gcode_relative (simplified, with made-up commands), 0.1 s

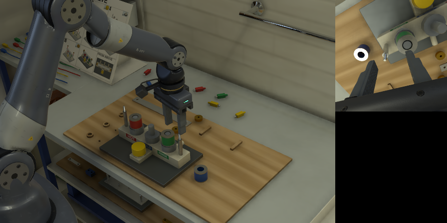R 530 -3 915, 1 0 -100, 2 100 1, 49. Base. Camera -160 -925 1768, 48 66 -57, 78 -62 -7

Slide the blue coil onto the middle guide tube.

G91 G1 X2.9 Y-22.7 Z-2.6 A-0.1 B0.2 C-6.3 S53.3
